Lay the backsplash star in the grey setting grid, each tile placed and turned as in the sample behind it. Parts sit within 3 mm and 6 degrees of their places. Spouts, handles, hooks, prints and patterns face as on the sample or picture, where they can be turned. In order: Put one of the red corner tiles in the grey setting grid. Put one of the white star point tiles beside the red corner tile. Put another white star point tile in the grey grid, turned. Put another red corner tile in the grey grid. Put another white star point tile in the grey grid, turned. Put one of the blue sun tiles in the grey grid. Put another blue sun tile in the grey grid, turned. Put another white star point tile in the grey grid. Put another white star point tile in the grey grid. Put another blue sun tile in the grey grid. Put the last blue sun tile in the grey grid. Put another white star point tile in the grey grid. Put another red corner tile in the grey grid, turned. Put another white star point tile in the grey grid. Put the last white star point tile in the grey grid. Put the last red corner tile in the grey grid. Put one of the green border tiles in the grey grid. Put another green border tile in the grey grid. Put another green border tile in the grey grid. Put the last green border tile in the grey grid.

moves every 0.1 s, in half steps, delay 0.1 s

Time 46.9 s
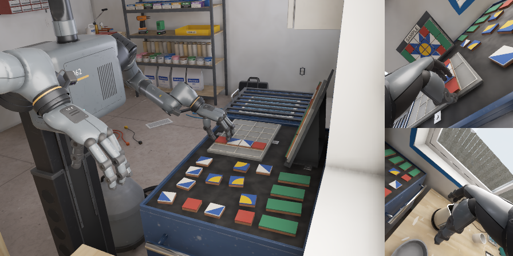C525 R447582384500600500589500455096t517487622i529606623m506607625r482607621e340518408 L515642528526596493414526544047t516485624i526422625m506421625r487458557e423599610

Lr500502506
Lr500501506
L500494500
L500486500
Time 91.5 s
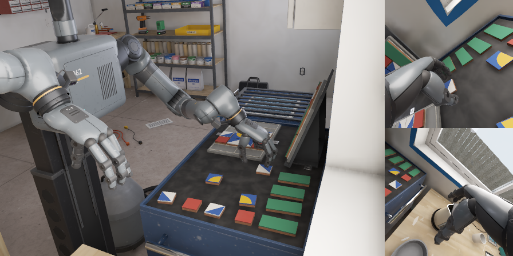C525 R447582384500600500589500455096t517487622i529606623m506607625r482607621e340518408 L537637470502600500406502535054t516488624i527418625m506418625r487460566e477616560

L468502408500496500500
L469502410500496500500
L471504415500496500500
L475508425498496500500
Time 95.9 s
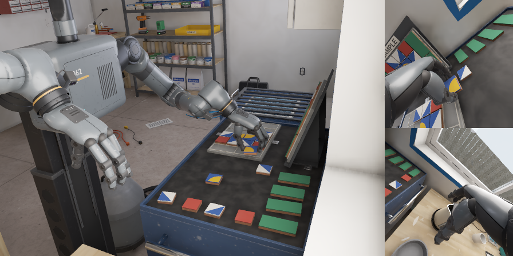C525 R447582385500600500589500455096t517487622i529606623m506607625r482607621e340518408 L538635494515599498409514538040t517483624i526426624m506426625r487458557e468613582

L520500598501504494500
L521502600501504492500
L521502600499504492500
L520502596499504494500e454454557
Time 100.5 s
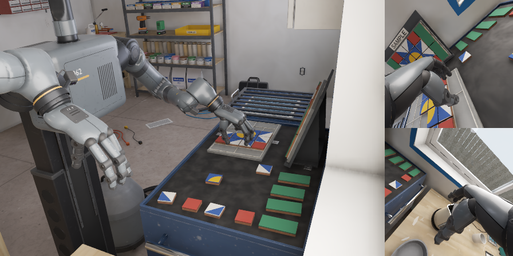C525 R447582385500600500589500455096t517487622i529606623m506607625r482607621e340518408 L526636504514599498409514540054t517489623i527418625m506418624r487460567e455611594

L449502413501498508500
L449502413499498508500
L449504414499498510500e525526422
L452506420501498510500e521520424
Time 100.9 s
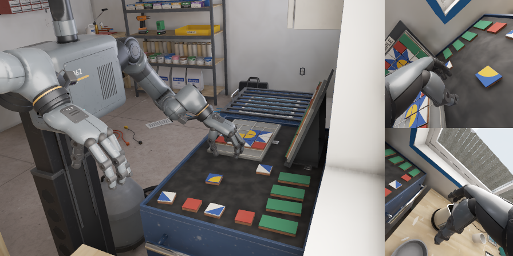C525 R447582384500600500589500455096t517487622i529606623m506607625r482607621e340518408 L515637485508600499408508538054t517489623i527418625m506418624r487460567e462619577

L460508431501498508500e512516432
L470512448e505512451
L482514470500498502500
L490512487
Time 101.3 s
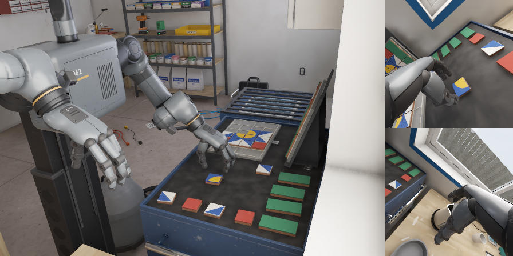C525 R447582384500600500589500455096t517487622i529606623m506607625r482607621e340518408 L506639470503600500407502537054t517489623i527418625m506418624r487460567e465623563

L497506494498500502500
L500502500
hold
hold
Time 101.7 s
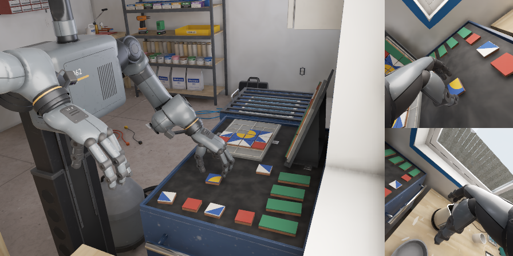C525 R447582385500600500589500455096t517487622i529606623m506607625r482607621e340518408 L504640468501600500407501536054t517489623i527418625m506418624r487460567e464624561

L500514500
L500528502
L500528502
L500520500
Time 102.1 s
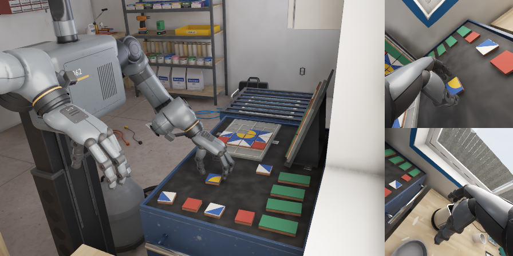C525 R447582384500600500589500455096t517487622i529606623m506607625r482607621e340518408 L504643468501600500407501536054t517489623i527418625m506418624r487460567e464624562

L500510500
hold
hold
Lt499494500i499506500m500505500
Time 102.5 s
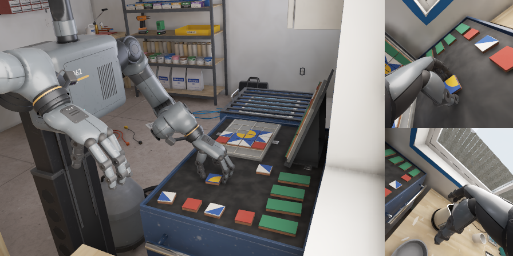C525 R447582384500600500589500455096t517487622i529606623m506607625r482607621e340518408 L504646468501600500407501536054t517489623i527418625m506418624r487460567e463624563

Lt499489500i499511500m500511500
Lt500488500i499512500m500512500
Lt501500500i500501500m500501500
Lt501497499i500500499m500499499r500500499
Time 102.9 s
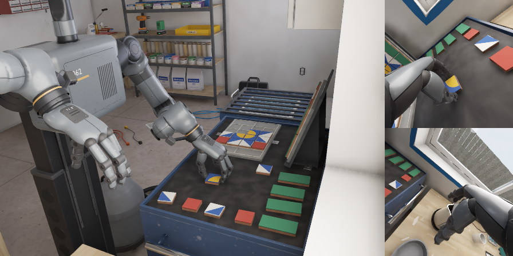C525 R447582384500600500589500455096t517487622i529606623m506607625r482607621e340518408 L504646468501600500407501536040t516483624i526426625m506426625r487460567e463624563

Lt501492499i500501499m500500499r500500497
L500494500m500502499
L500482500t500492499i500505499m500504499r500500497
L501468504500500498500m500505499r500500497
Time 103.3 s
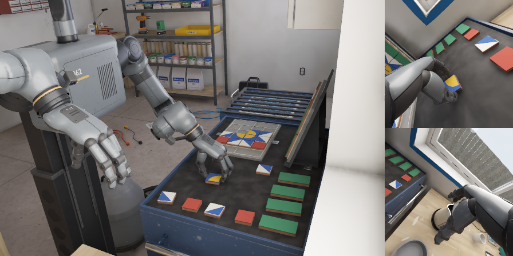C525 R447582384500600500589500455096t517487622i529606623m506607625r482607621e340518408 L504645468501600500407501536040t517481623i526424624m506424624r487460564e463624563

L504456514r500500497
L515456536499502496500i500505500r500500497
L528466569499502492500e501480563
L537480590501504492500r500499497
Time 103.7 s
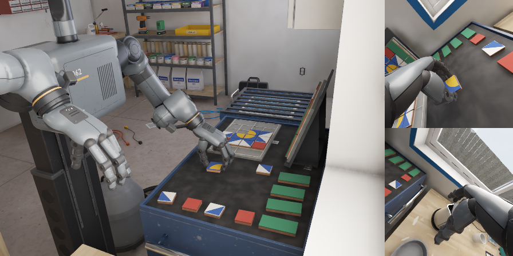C525 R447582384500600500589500455096t517487622i529606623m506607625r482607621e340518408 L507636474504600499407504537040t517482623i526425624m506425624r487460560e464623564

L541492597501504492500
L541498599499504492500
L541500597499502492500t500492499r500499498
L540502595501502490500
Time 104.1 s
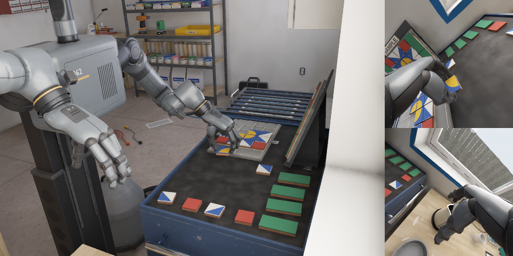C525 R447582385500600500589500455096t517487622i529606623m506607625r482607621e340518408 L516635495510599498409510540040t517482623i526426625m506425624r487459558e459616585

L540502595501504490500e455448579
L541502597501504492500e454444571
L543502597501502492500e450448560
L543502597499502492500
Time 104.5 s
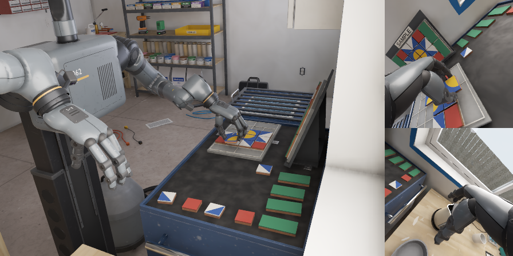C525 R447582384500600500589500455096t517487622i529606623m506607625r482607621e340518408 L525635516517599498411516542040t516482623i526426625m506425624r487458556e448606602

L541504597499504492500
L537504590501502492500
L532506578501502492500
L525508559499502494500
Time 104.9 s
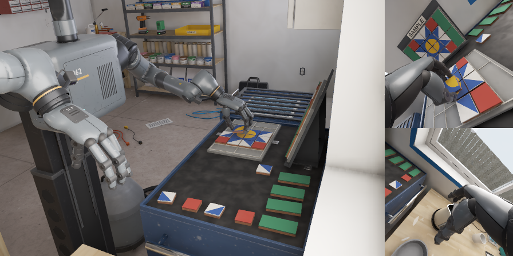C525 R447582385500600500589500455096t517487622i529606623m506607625r482607621e340517408 L534636537522597497413521544040t516482623i526426625m506425624r487458556e438595611

L516510538499500496500
L509508521
L503504508
hold
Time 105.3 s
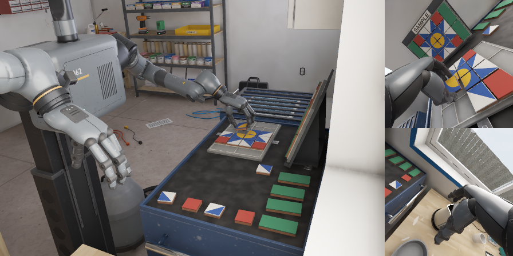C525 R447582385500600500589500455096t517487622i529606623m506607625r482607621e340517408 L538638544525597496414524544040t516482623i526426625m506425624r487458556e434592613

hold
L498510500496500501500
L498520502494498499500
L498520502
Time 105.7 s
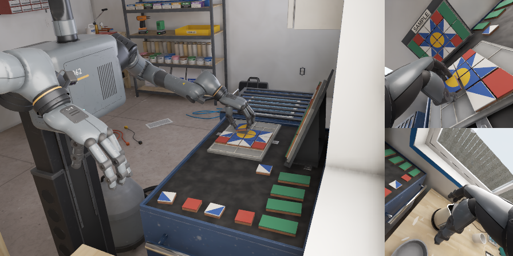C525 R447582384500600500589500455096t517487622i529606623m506607625r482607621e340517408 L537639544525597494413525544040t516482623i526426625m506425624r487458556e434593613

L500514500498500500500
L498506498
L496502499
L496500499
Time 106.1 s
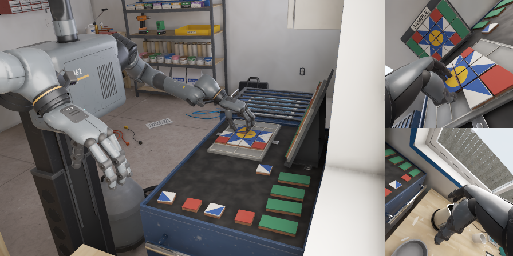C525 R447582384500600500589500455096t517487622i529606623m506607625r482607621e340517408 L537642544525597493413525543040t516482623i526426625m506425624r487458556e432595612

L496500499t502492499r500499500
hold
hold
hold
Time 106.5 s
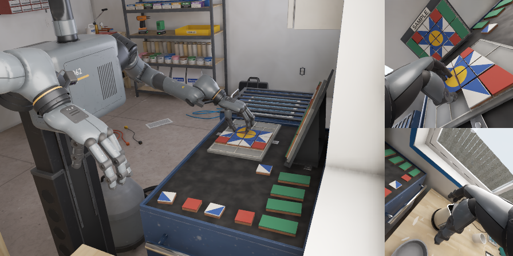C525 R447582385500600500589500455096t517487622i529606623m506607625r482607621e340517408 L537642544525597493413525543040t516482623i526426625m506425624r486457556e432595612

Lt501496500i500502500m500502500
Lt499500500i500501500m500501500
Lt500501500i500499500m500499500
Lt500502500i500498500m500498500
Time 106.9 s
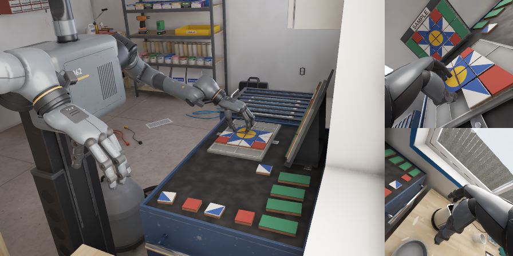C525 R447582385500600500589500455096t517487622i529606623m506607625r482607621e340517408 L537642544525597493413525543041t516482623i526425625m506424625r486457556e432595612

Lt501503500i500498500m500498500
Lt501504500i500497500m500497500
L500502502t501507500i500495500m500496500r500502504
Lt501507500m500496500r500502506
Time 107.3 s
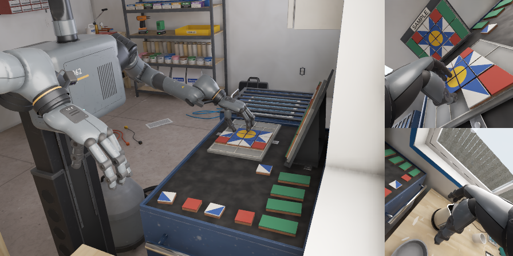C525 R447582384500600500589500455096t517487622i529606623m506607625r482607621e340517408 L536642544525597493413525543046t516484623i526422625m506421625r486457556e432595612

Lt500507500r500503507
Lt500507500r500501506
Lr500500504
Lt500506501
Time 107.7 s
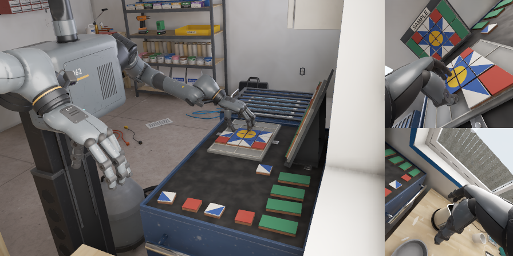C525 R447582384500600500589500455096t517487622i529606623m506607625r482607621e340517408 L536642544525597493413525543052t517487623i527418625m506418625r487460565e432595612

L500498500r500500502
L500492500t500506501r500500501
L503482492500500500500
L506472471500500502500t500498500
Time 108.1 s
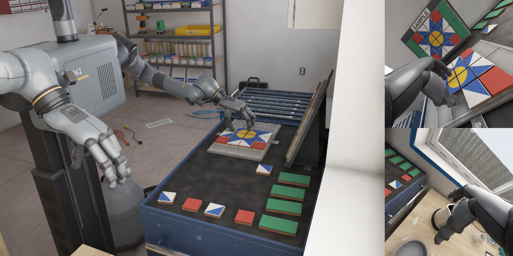C525 R447582385500600500589500455096t517487622i529606623m506607625r482607621e340517408 L536641544524597493413525543058t517493624i527418625m506418625r487460567e432595612

L508474444501498506500t500495500
L512484419501498508500
L515494407503498508500e586528465
L516500405503498510500e588530455
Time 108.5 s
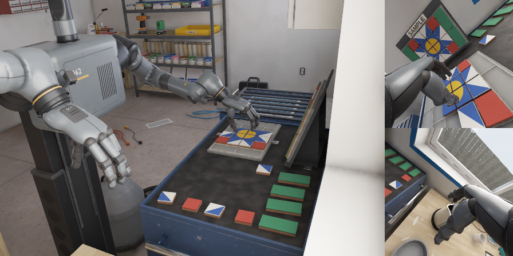C525 R447582385500600500589500455096t517487622i529606623m506607625r482607621e340517408 L538636530520598494412521542054t517489624i527418625m506418625r487460567e442598609

L516500405501498510500
L514500403501498510500
L512502403501498510500
L512502403501500510500
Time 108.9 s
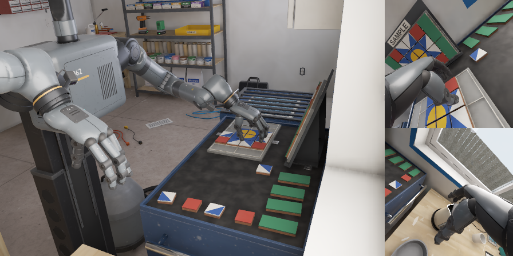C525 R447582385500600500589500455096t517487622i529606623m506607625r482607621e340518408 L541637509513599497410513541054t517489624i527418625m506418625r487460567e461605597

L514502405501500508500
L514502405501498508500
L511506411501498508500
L509508424501498508500
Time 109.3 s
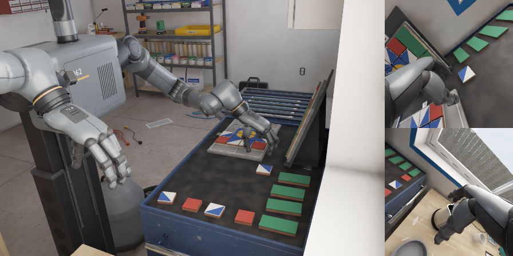C525 R447582384500600500589500455096t517487622i529606623m506607625r482607621e340518408 L544637488506600499409506540054t517489624i527418625m506418625r487460567e475610579

L508510444501500506500
L505514467499500504500
L502512486
L499504496
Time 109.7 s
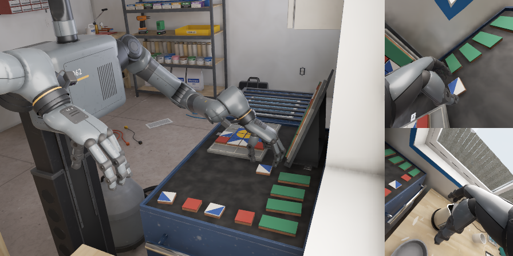C525 R447582384500600500589500455096t517487622i529606623m506607625r482607621e340518408 L546640477501600500408501540054t517489624i527418625m506418625r487460567e481611566

L500500500
hold
hold
L500514502
L500526502
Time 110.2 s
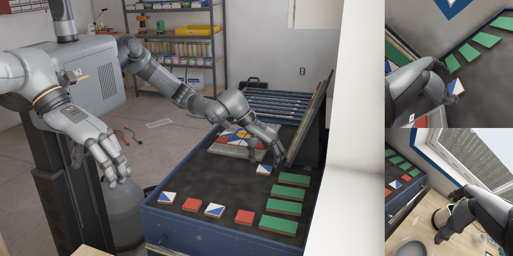C525 R447582384500600500589500455096t517487622i529606623m506607625r482607621e340518408 L546640477501600499408502540054t517489624i527418625m506418625r487460567e480612566

L500526502
L500518500
L500512500
hold
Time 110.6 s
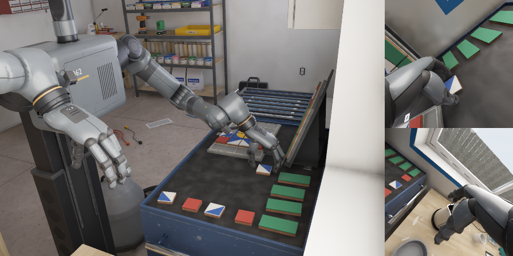C525 R447582385500600500589500455096t517487622i529606623m506607625r482607621e340518408 L546645477501600499408502540054t517489624i527418625m506418625r487460567e479613566

hold
Li500503500m500503500
Lt500493500i499508500m500508500
Lt500490500i499512500m500512500
Lt500490500i499511500m500511500
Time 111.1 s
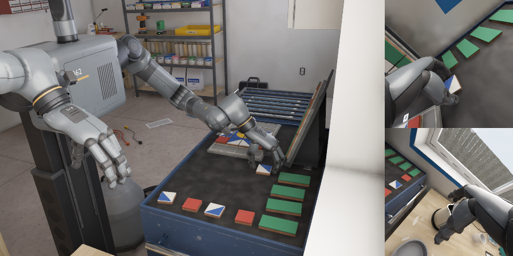C525 R447582385500600500589500455096t517487622i529606623m506607625r482607621e340518408 L546646477501600499408502540050t517488624i526421625m506421625r487460567e479613566

Li500503500m500505500
Lt501496499m500500499
Lt501491498i500503498m500501498r500500497
Lt501490498i500505498m500503498
L500498500t501490499i499507499m500506499r500500497
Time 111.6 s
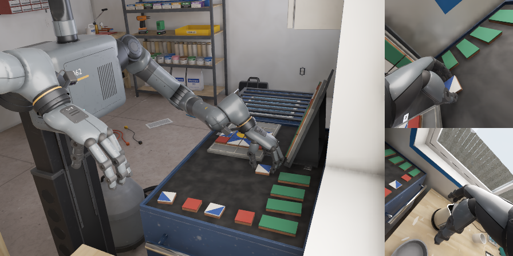C525 R447582384500600500589500455096t517487622i529606623m506607625r482607621e340518408 L546646477501600499408502540040t517483624i526427625m506426624r487460565e479613566

L500488500r500500497
L498476500m500505499r500500497
L497464507502500498500
L496458517501500496500i500505499r500500497e507486517
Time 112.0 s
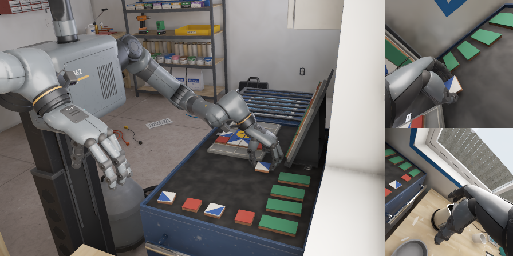C525 R447582384500600500589500455096t517487622i529606623m506607625r482607621e340518408 L546643477502600499408502540040t517484624i526428625m506428625r487460561e479612566

L489460546499500494500
L481470576499502494500
L475484591499502492500r500499498
L473494595499502492500
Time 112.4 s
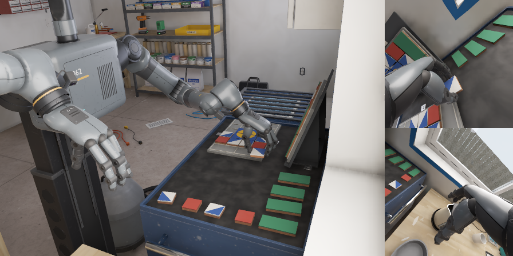C525 R447582384500600500589500455096t517487622i529606623m506607625r482607621e340517408 L543635489506600499409506540040t517484624i526428625m506428624r487460559e477610575

L475500595501502492500
L475500593501502492500r500499499
L475502591501504492500
L475502593501504492500
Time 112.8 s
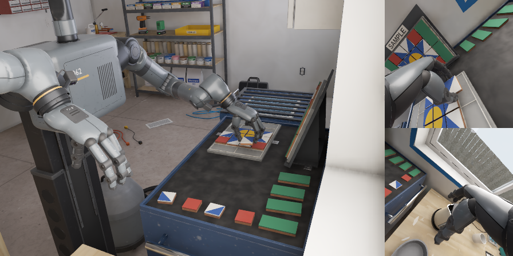C525 R447582384500600500589500455096t517487622i529606623m506607625r482607621e340517408 L537635510513599498410513542040t517484624i526428625m506428624r487458557e463606595

L475502593499502492500
L475502595499502492500
L475504595501502492500
L475506591501502494500
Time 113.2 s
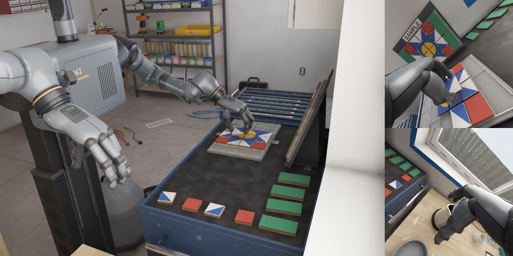C525 R447582385500600500589500455096t517487622i529606623m506607625r482607621e340517408 L532635531520598497412519544040t517484624i526428625m506428624r487458557e444597609

L477506580499502494500
L482508567499500494500
L487510548501500496500
L492510529
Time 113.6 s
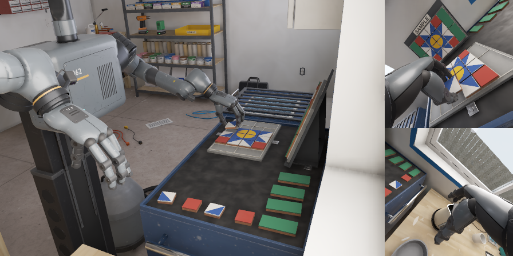C525 R447582385500600500589500455096t517487622i529606623m506607625r482607621e340517408 L527636547524597496414523544040t517484624i526428625m506428624r487458557e425589615

L498508512
hold
hold
hold
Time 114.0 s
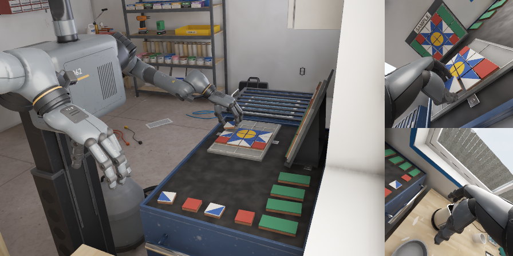C525 R447582385500600500589500455096t517487622i529606623m506607625r482607621e340517408 L527638550525597497414524545040t517484624i526428625m506428624r487458557e422588615

L500508500496500501500
L502518500494502503500
L502518500
L502514500
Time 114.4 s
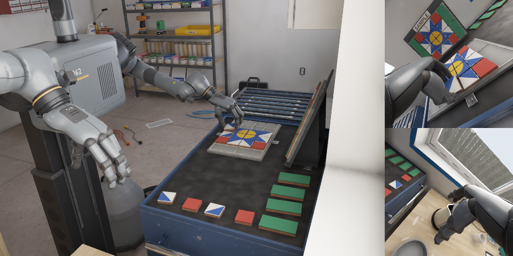C525 R447582385500600500589500455096t517487622i529606623m506607625r482607621e340517408 L527640550523597494414524545040t517484624i526428625m506428624r487458557e422588615

L498508498
hold
L494500499498500500500
L496502501496500501500
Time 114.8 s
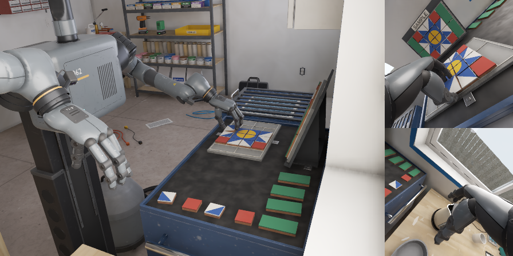C525 R447582384500600500589500455096t517487622i529606623m506607625r482607621e340517408 L527642549523597494414524545040t517484624i526428625m506428624r487458557e422589615

L498502500496500503500t500489498m500504499r500499499
L500502502496500503500
hold
hold
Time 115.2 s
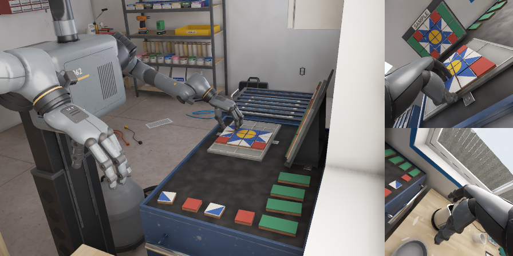C525 R447582385500600500589500455096t517487622i529606623m506607625r482607621e340517408 L527642549522597491414524544040t516483624i526427625m506427625r486457556e422588615

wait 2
Lt500495500i500503500m500502500
Lt500499500i500500501m500501500
Lt500501500i500499500m500499500
Lt500502500i500499500m500498500
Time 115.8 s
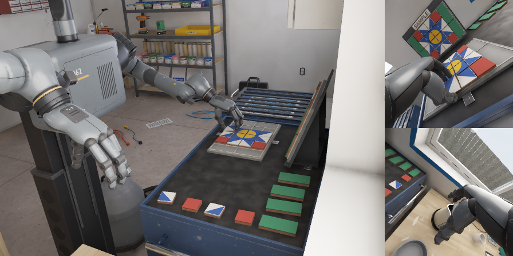C525 R447582385500600500589500455096t517487622i529606623m506607625r482607621e340517408 L527642549522597491413524544041t516484624i526426625m506426625r486457556e422588615

Lt500502500i500498500m500498500
Lt500503500i500497500m500497500
Lt500505500i501492500m500493500r500502504
Lt501503500i501493499r500503506
